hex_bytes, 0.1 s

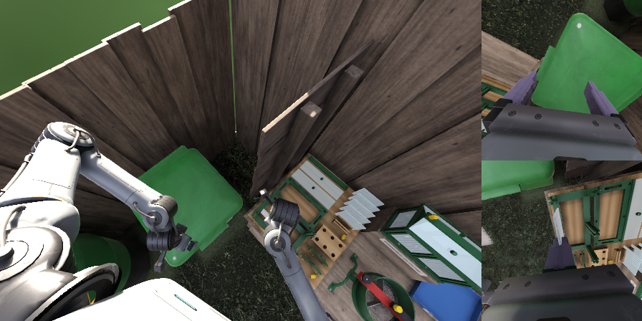R 128 756 73, 1 100 0, 73 -1 68, 3. L -226 784 8, 0 100 0, -88 0 48, 94. Base. Camera 1019, 0 92 40, 100 0 0

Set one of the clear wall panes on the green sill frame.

8327D580D800800800FFF800800800800800800000800800800
